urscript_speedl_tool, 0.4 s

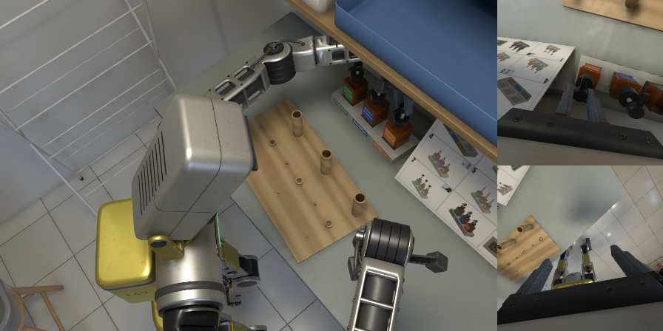R 113 840 202, 0 100 0, 12 0 -99, 110. L 275 1014 688, 14 96 -23, -51 27 82, 24. Base. Camera 2049, -11 88 47, 99 13 0

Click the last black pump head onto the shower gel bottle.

speedl(in_tool([0.000, 0.000, 0.000, 0.00, 0.00, 0.00]), a=5) # right
rq_move(0) # right
speedl(in_tool([0.001, -0.004, 0.006, -0.60, 0.00, 0.01]), a=5) # left
rq_move(254) # left
set_base([0.000, 0.000, 0.000])
